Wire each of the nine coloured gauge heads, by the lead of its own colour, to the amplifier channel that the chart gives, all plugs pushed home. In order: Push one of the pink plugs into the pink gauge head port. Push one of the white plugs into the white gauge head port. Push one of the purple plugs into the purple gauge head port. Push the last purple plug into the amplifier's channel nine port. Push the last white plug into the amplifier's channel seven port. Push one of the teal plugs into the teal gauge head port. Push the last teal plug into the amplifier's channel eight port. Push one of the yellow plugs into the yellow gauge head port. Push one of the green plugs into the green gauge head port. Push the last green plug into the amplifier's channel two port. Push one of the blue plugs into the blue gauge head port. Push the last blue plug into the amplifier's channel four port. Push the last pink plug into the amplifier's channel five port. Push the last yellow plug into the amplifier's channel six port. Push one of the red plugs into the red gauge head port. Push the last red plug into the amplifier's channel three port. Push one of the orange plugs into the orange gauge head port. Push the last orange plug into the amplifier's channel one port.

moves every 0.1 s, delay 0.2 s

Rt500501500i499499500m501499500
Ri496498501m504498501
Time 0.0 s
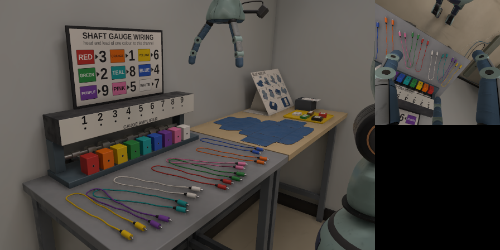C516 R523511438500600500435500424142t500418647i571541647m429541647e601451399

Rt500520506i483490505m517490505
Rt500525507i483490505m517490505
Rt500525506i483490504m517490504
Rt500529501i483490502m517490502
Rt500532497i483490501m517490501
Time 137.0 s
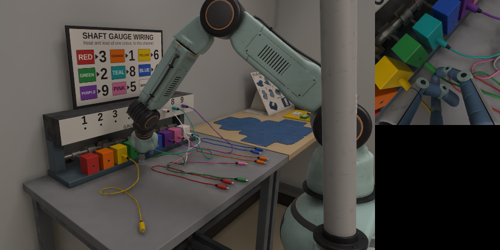C516 R461599496488577563582544462014t500528600i508500643m492500643e523485441

hold
R499499502499500500500
R497499503499500499500
R497499503
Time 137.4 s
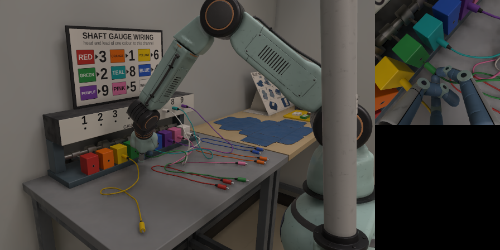C516 R461599496488576563581544462014t500528600i508500643m492500643e523485441

R497500503
R496499503
R496499503
hold
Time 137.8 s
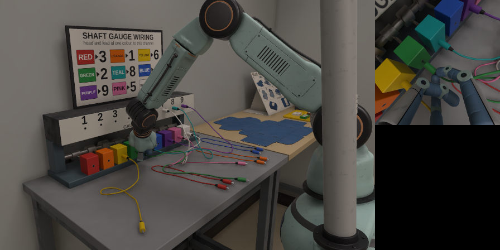C516 R460599497489577563582543462014t500528600i508500643m492500643e523485442

hold
R499500501
hold
hold
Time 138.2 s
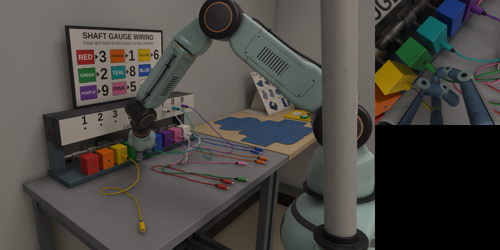C516 R459598497489577563582543462014t500528600i509501643m492501643e522486442

R497499502
R495499504
R493499505
R492499506
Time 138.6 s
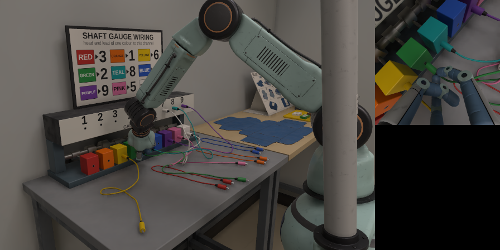C516 R459598498489577563582543462014t500528600i509501643m492501644e522486442

R492499506500500500500
R492500506
Rt500500502
Rt500500499
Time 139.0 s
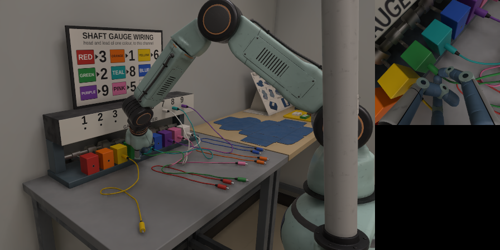C516 R456598499489577563582543461016t500528600i509505644m492505644e522487442

R500502501
R503502499
R503502499
Rt500500501i487496493m513496493
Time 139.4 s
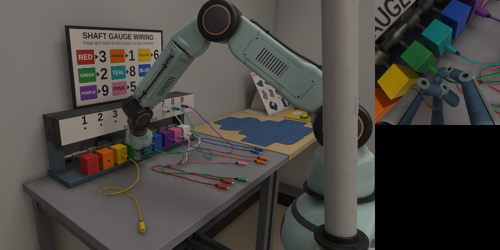C516 R457598499489577563582543461015t500528599i509504644m492504644e521487442

hold
hold
Rt500500502i507504499m493504499
hold
Ri507504499m493504499
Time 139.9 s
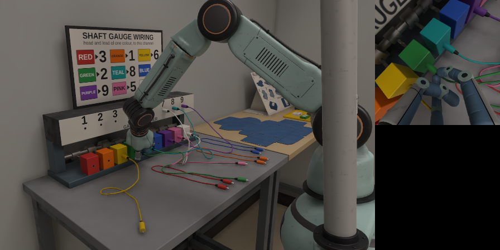C516 R457598499489577563582543462014t500528600i509502643m492502644e522487442

Rt500500498i507505501m491506502
Ri502503503m497504503
Ri499502503m500502503
Ri497500502
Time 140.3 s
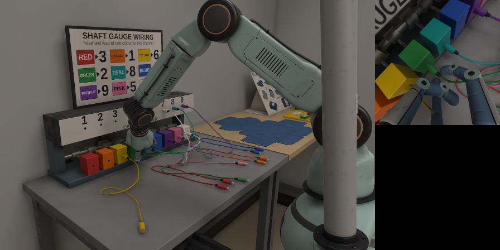C516 R457598499489577563582543462026t500528601i516506642m484506643e522487442

Rt500500501i498500502m502500501
hold
Rt500500502
hold
Rt500500502
R501499499
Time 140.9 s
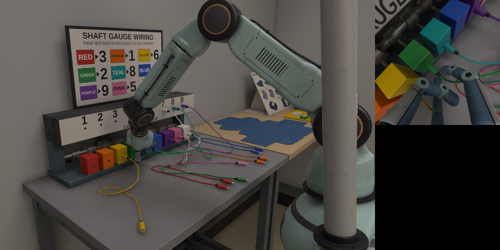C516 R457598499489577563582543462027t500528600i516508646m484509646e522487442

R505493495
R511486491500501500500
R519478485499505501500
R526473480498510501500
R529473479497519503500
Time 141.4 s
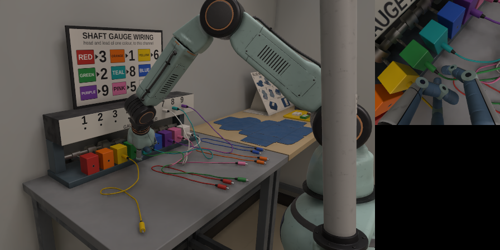C516 R459595497489577563582543461026t500528603i515508647m484509646e524484441

R531476479495529506500
R531481482494533509500
R530485484495534510500
R531488485496535511500
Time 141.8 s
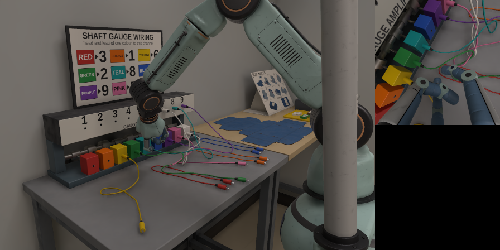C516 R470585489499579561570545444026t500528603i515508646m484509646e532474436

R531491486497535512500
R531494488499535513500
R531497489500535512500
R532499489502535511500
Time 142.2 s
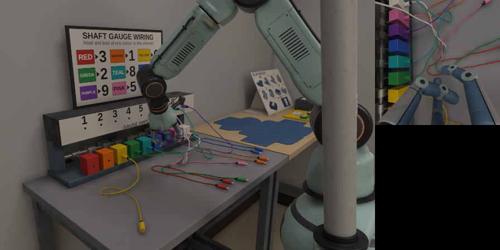C516 R486579482515585551519548415026t500528603i515508646m484509646e540468434

R532501490503535509500
R532504491503536506500
R532506492503536504500
R533509492502536502500
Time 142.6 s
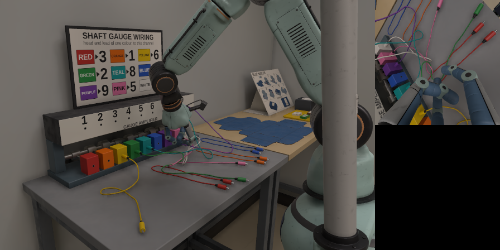C516 R498578478523587544472549418026t500528603i515508646m484509646e546464433

R534511493501536500500
R534513494500536500500
R534516495500536500500
R534520496499535499500
